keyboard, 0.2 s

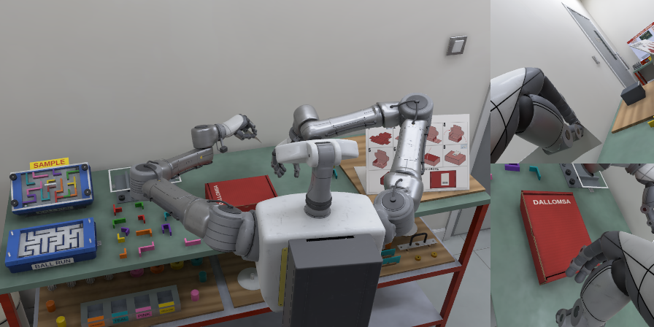R 166 1081 1495, 23 95 -19, -79 30 53, 47, tips 13 19 134, 25 82 136, 6 82 135, -11 83 132. L 45 1068 1737, 58 69 43, -55 72 -41, 0, tips 18 -46 132, 18 -56 134, 7 -49 68, -11 -46 60. Base. Camera 1274, 1 57 82, 100 -1 0

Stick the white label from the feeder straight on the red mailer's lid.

R> a1 r2 w5 i1 q8 j3 x11 thumb 0 3 0 index 0 -2 0 ring 0 -3 0 L> a4 f1 s48 i1 e4 l2
